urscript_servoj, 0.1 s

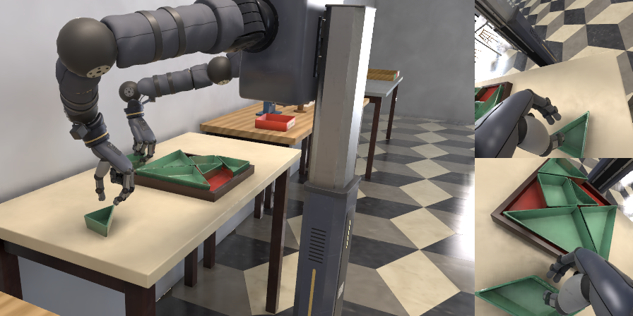R joints 62 -1 -76 39 71 -88 -141, 581 -37 48, 38 0 -93, -93 1 -38, 20, tips 15 29 124, 24 64 125, 7 64 125, -10 41 66, -21 39 59. L joints 64 74 -98 109 96 -69 -112, 330 350 81, 18 14 -97, 77 60 23, 19, tips 15 -30 124, 24 -64 125, 6 -64 125, -10 -41 66, -21 -39 60. Torso joints 799. Base. Camera -399 1044 491, 46 -84 -29, -87 -49 4
servoj([1.0822, -0.0162, -1.3323, 0.6780, 1.2443, -1.5387, -2.4563]) # right
rq_move(202) # right
set_thumb([0.015, 0.029, 0.124]) # right
set_index([0.024, 0.064, 0.125]) # right
set_middle([0.007, 0.064, 0.125]) # right
set_ring([-0.010, 0.041, 0.066]) # right
set_little([-0.021, 0.039, 0.059]) # right
servoj([1.1185, 1.2858, -1.7157, 1.9071, 1.6678, -1.2007, -1.9516]) # left
rq_move(203) # left
set_thumb([0.015, -0.030, 0.124]) # left
set_index([0.024, -0.064, 0.125]) # left
set_middle([0.006, -0.064, 0.125]) # left
set_ring([-0.010, -0.041, 0.066]) # left
set_little([-0.021, -0.039, 0.060]) # left
set_torso([0.799])
set_base([0.000, 0.000, 0.0000])

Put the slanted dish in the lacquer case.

servoj([1.0842, -0.0373, -1.3928, 0.6168, 1.2916, -1.4880, -2.4839]) # right
rq_move(201) # right
set_little([-0.021, 0.040, 0.059]) # right
servoj([1.1176, 1.2850, -1.7162, 1.9059, 1.6675, -1.1994, -1.9520]) # left
rq_move(202) # left
set_thumb([0.015, -0.030, 0.125]) # left
set_middle([0.007, -0.064, 0.126]) # left
set_base([0.000, 0.000, -0.0005])
